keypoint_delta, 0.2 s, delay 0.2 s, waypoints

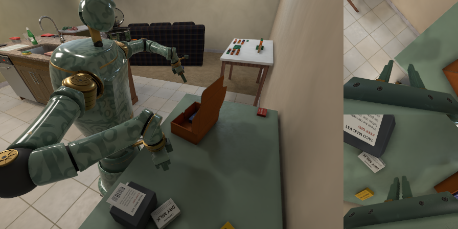R -49 501 359, 16 99 5, -29 0 96, 9. L 66 506 1087, 41 91 8, 18 1 -98, 40. Base. Camera 638, -3 60 80, 100 5 0

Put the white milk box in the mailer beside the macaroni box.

R502501486509499472491499528 L499501500503500501502500501 B500500500
